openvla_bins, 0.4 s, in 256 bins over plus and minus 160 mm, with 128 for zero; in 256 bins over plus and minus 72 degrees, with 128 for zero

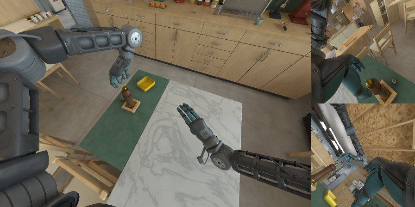R 136 60 503, -38 -50 78, -46 -62 -63, 96, tips 15 -12 123, 21 106 124, 4 106 125, -13 107 122. L -183 -123 565, 0 51 86, 66 -64 38, 65, tips 15 -7 125, 23 -87 126, 6 -87 126, -10 -40 66. Base. Head 25 59. Camera 677, 0 -51 -86

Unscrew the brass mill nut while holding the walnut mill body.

128 128 128 128 128 128 255 128 128 128 128 128 128 128 128 128 128 128 128 127 129 129 128 128 128 174 128 128 128 128 128 128 128 128 128 128 128 128 128 128 128 128 128
